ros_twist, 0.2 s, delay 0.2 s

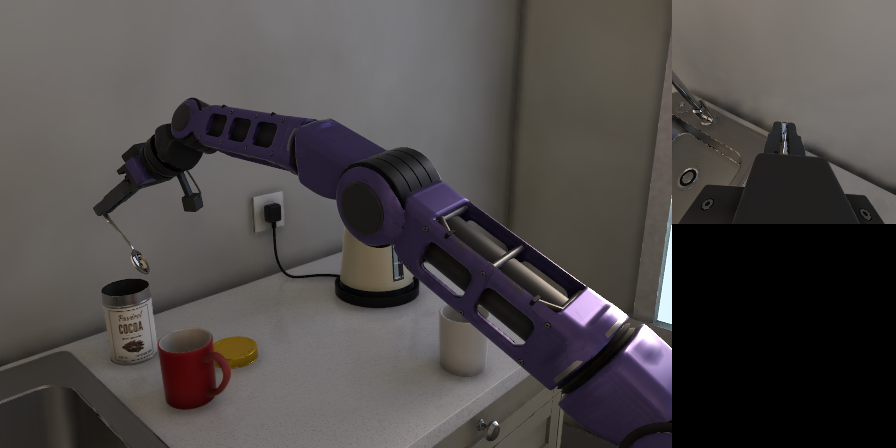R 874 45 263, 78 26 -56, 30 -95 -2, 8. Camera -23 496 503, 63 -72 -29, -76 -65 -2

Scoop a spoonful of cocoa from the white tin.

twist: {linear: {x: 0.001, y: 0.003, z: -0.002}, angular: {x: 0.00, y: 0.00, z: 0.00}}
gripper: {position: 0.000}
